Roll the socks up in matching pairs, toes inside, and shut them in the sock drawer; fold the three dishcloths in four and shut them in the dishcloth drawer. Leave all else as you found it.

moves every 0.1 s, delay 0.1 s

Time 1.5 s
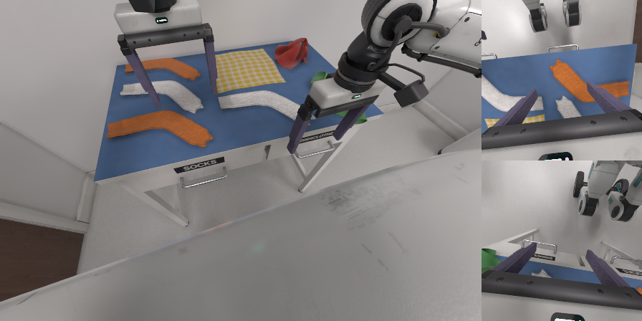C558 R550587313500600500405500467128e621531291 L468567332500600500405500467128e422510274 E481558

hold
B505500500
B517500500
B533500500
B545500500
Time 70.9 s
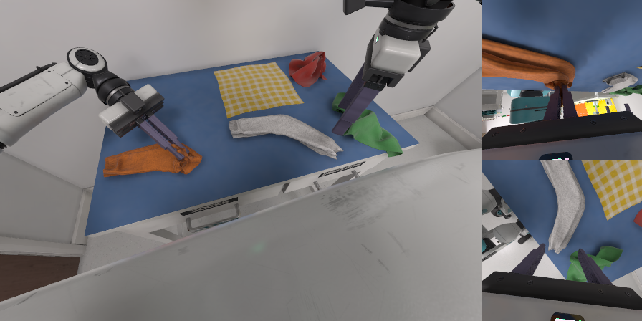C558 R562572319500600500544500590084e625526285 L466587302569556453556500583006e397547262 E481558

L495504504
L496503503500500500540
L498502501500500500540
L499502500500500501540
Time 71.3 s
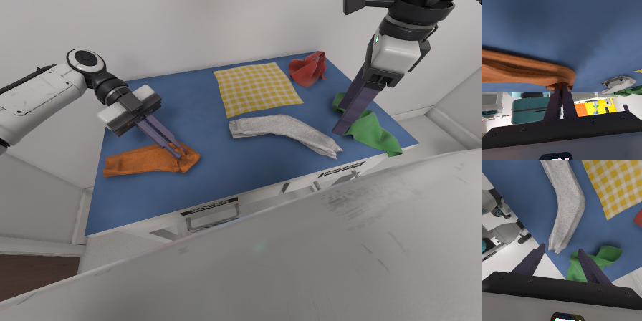C558 R562571319500600500544500590084e625526285 L464588304569555453556500583006e398547263 E481558

L499502500500500501540
L500501500500500500540
L501500500500500500540
L500500500501500500537
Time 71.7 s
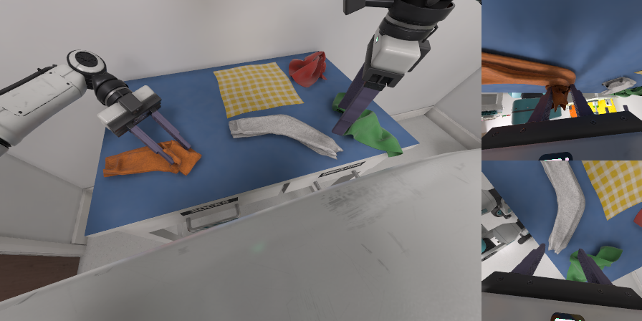C558 R562571319500600500544500590084e625526285 L463589304569555453556500583046e398547263 E481558

L500500500
L500499500500500500500
hold
hold
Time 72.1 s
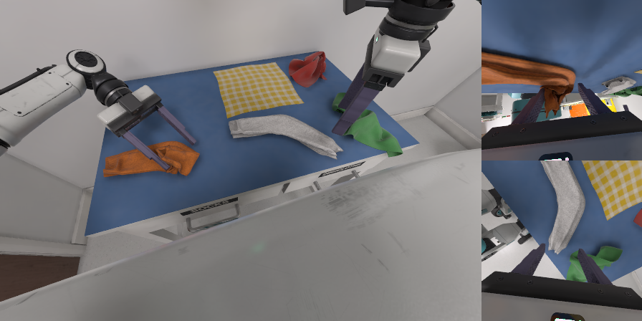C558 R562571319500600500544500590084e625526285 L464589304569556454556500583083e398547263 E481558

hold
hold
hold
hold
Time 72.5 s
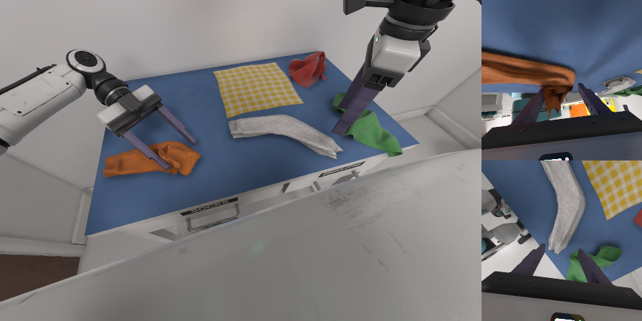C558 R562571319500600500544500590084e625526285 L464588304569556454556500583083e398547263 E481558

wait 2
L500498499501500502507
L499496499502500503514
L498494498503500504500e494489497
L498494498503500505520
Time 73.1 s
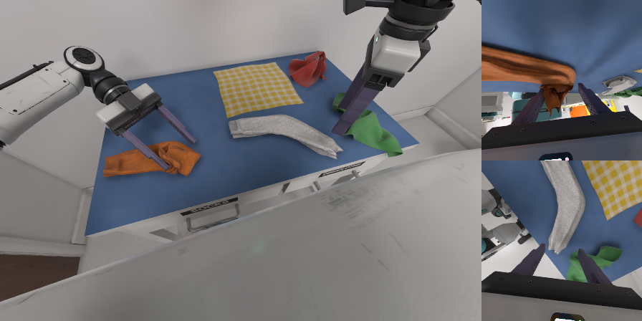C558 R562571319500600500544500590084e625526285 L463588304568558454556500583083e397546262 E481558

L498494498504500506500
L499495499504500506500
L500496499505500507500
L501498498506500509500
